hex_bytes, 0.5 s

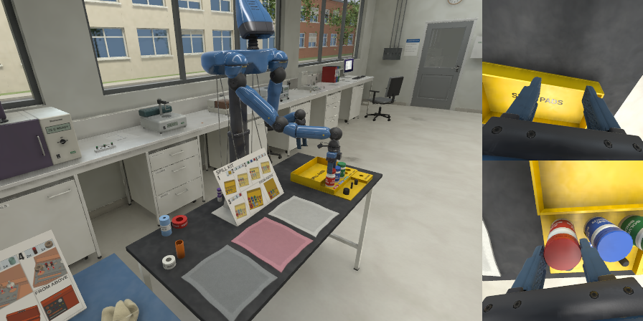R 514 695 1453, 0 100 0, 56 0 83, 51. L 412 669 1806, 10 99 -9, 67 0 74, 63. Base. Camera 832, -1 39 92, 100 3 0

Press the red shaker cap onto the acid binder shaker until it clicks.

7FB80086A800800800901800800800800800800544800800800
